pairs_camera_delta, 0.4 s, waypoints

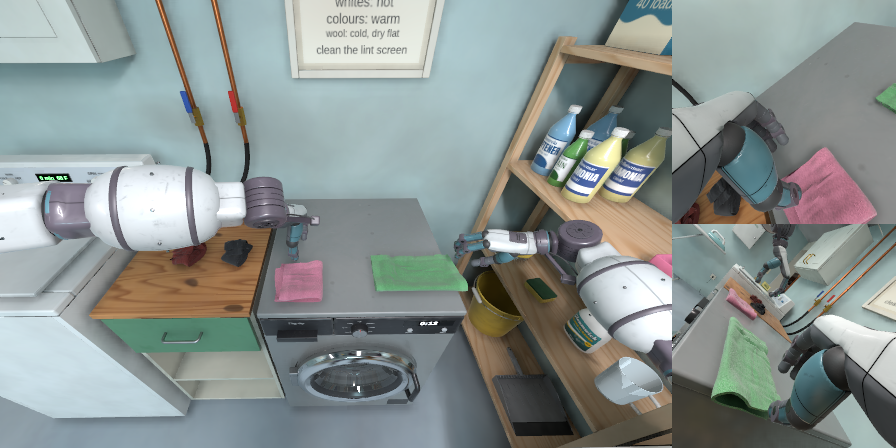R 402 101 792, -42 45 79, -85 -49 -18, 44, tips 21 26 153, 30 90 155, 6 91 155. L -107 58 736, 0 77 64, -9 64 -77, 60, tips 21 -18 153, 30 -98 155, 6 -98 155. Base. Head 0 40. Camera 1518, 0 -76 -64

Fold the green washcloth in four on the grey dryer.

R: position x=+0 y=+5 z=+1 rotation rx=+0.7 ry=-1.4 rz=+0.1 grip=+1 thumb thumb_x=+0 thumb_y=+0 thumb_z=+0 index index_x=+0 index_y=+0 index_z=+0 middle middle_x=+0 middle_y=+0 middle_z=+0 | L: position x=-7 y=+3 z=+0 rotation rx=+0.5 ry=-0.2 rz=-0.1 grip=+1 thumb thumb_x=+0 thumb_y=+0 thumb_z=+0 index index_x=+0 index_y=+0 index_z=+0 middle middle_x=+0 middle_y=+0 middle_z=+0 | base forward=+0 left=+0 turn_left=+0.0
